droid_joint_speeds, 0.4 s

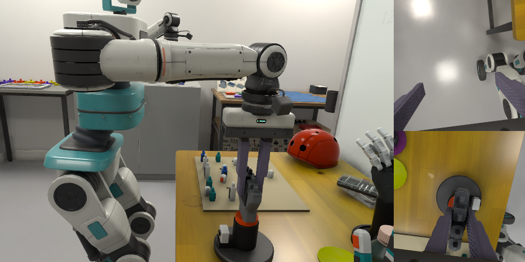R joints 79 79 -78 99 -92 91 -71, 416 -459 153, 0 0 -100, -100 -1 0, 26. L joints 107 102 -74 139 -66 113 -138, 220 380 275, 0 0 -100, 0 -100 0, 128. Torso joints 331. Base. Camera 265 -973 432, 7 95 -29, 100 -5 5

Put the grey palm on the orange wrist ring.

[0.01, 0.00, 0.01, 0.00, 0.00, 0.01, 0.00, 0.68, 0.00, 0.00, 0.00, 0.00, 0.00, 0.00, 0.00, 0.00, 0.000, 0.000, 0.000, 0.000]
